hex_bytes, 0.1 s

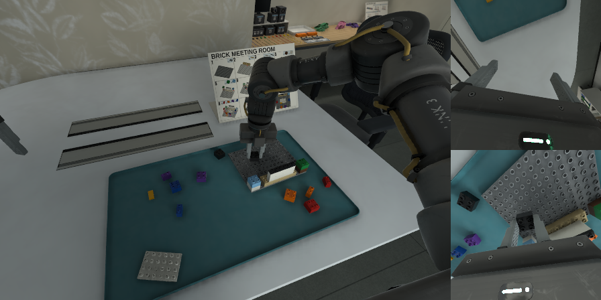R 101 512 502, 0 100 0, 100 0 2, 30. L -409 275 225, 0 100 0, -19 0 -98, 110. Base. Camera 582, 0 70 71, 100 0 0

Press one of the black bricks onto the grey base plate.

8378D38068057FF71EFEE800800800800800800000800800800
